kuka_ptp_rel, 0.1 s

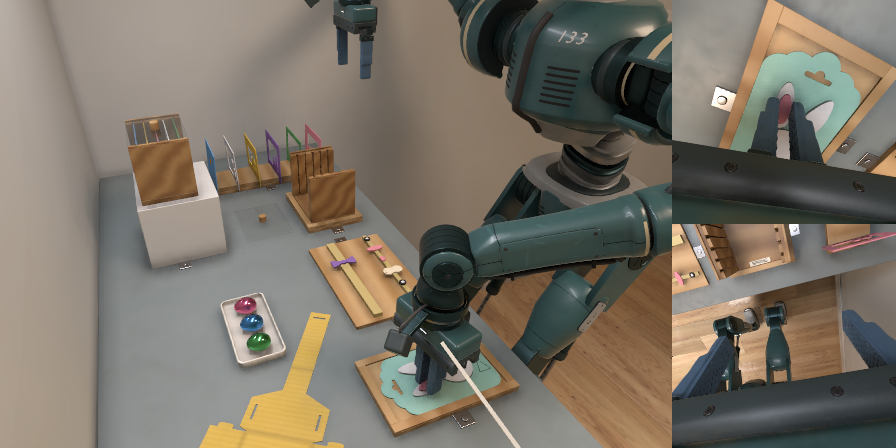R joints -28 133 44 111 -53 83 -135, 389 -245 304, 0 0 -100, 0 -100 0, 110. L joints 85 51 -104 80 -90 72 -139, 519 335 27, 1 0 -100, 21 -98 1, 12. Torso joints 372. Base. Camera 803 723 575, -30 -79 -53, -93 36 -1

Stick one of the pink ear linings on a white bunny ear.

L: GRIP(17.9)
